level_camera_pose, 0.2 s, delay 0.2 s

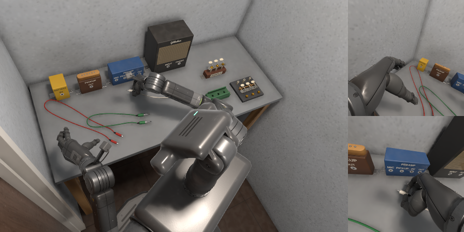R -34 996 724, -36 93 -11, -4 10 99, 0, tips 18 36 106, 19 55 108, 7 44 65, -10 40 58, -22 41 52. L -198 878 419, -1 60 80, 96 23 -17, 96, tips 15 12 123, 21 -106 124, 4 -106 125, -13 -107 122, -28 -104 102. Base. Camera 1854, 14 85 52, 99 -16 0
R491749431464593489496510599000t500500500i500500500m500500500r500500500l500500500 L451719355499560580596523483096t500500500i500500500m500500500r500500500l500500500 B500500500

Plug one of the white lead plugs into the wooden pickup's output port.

R481745424449582476526542587000t500507497i501493496m500501498r500502498l500500499
